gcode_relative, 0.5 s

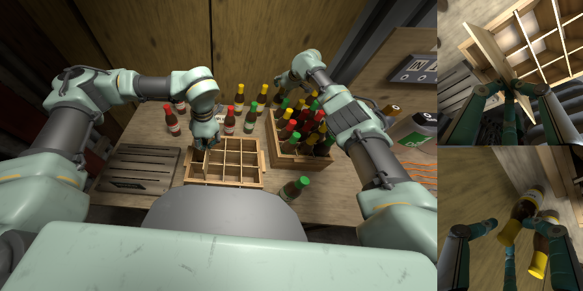R 798 -278 175, 57 -5 -82, -33 90 -29, 50, tips 0 -33 146, 28 16 146, -29 17 147. L 403 73 187, -1 0 -100, -1 -100 0, 0, tips 0 9 146, 5 -4 145, -5 -4 145. Base. Camera 99 5 630, 57 4 -82, 7 -100 0

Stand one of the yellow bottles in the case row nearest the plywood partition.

T1 G91 G1 X0.0 Y0.0 Z0.0 A0.0 B0.0 C0.0 S50.0
T2 G91 G1 X-1.5 Y-0.5 Z-48.4 A0.0 B0.0 C0.0 S37.6
